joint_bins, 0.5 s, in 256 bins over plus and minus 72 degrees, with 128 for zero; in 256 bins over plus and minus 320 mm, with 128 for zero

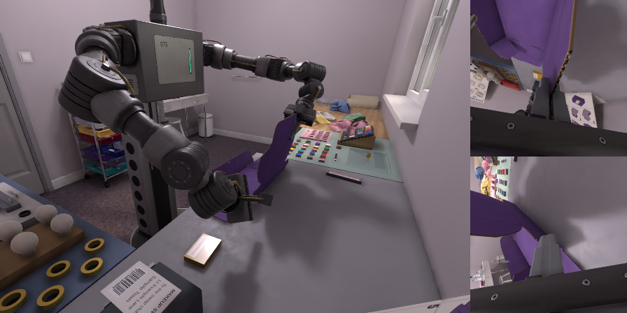R joints 75 39 -112 58 -18 54 -71, 618 -252 844, 4 85 -53, 46 -49 -74, 0. L joints 78 22 -79 65 -65 25 48, 611 58 948, -11 -70 -70, 99 -1 -14, 2. Torso joints 748. Base. Camera 834 -732 1197, -46 80 -39, 86 51 2

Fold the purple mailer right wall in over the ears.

123 119 136 126 112 115 160 0 128 128 128 128 128 128 128 0 128 128 128 128
